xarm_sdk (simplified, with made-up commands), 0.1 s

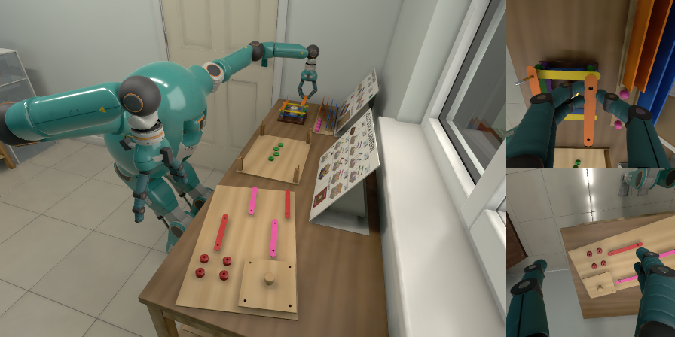R 365 -471 251, 0 0 -100, 0 100 0, 126, tips 0 -75 146, 12 74 147, -12 74 147. L 451 677 127, 0 0 -100, 100 6 0, 14, tips 0 15 145, 12 -15 147, -12 -15 146. Base. Camera 735 -842 666, -30 76 -57, 92 38 3
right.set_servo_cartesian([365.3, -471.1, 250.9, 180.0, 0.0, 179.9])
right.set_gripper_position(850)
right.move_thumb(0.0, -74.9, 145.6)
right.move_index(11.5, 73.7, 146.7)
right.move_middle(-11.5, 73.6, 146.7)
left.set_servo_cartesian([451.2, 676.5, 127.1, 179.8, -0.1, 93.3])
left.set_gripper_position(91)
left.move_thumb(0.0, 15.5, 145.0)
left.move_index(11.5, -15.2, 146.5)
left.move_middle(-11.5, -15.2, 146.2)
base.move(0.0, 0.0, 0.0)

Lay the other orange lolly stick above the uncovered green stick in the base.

right.set_servo_cartesian([365.3, -471.0, 250.7, 180.0, 0.0, 179.9])
left.set_servo_cartesian([451.5, 676.2, 124.2, 179.8, -0.1, 93.3])
left.set_gripper_position(3)
left.move_thumb(0.0, 7.5, 141.9)
left.move_index(11.5, -7.9, 144.1)
left.move_middle(-11.5, -9.5, 144.1)
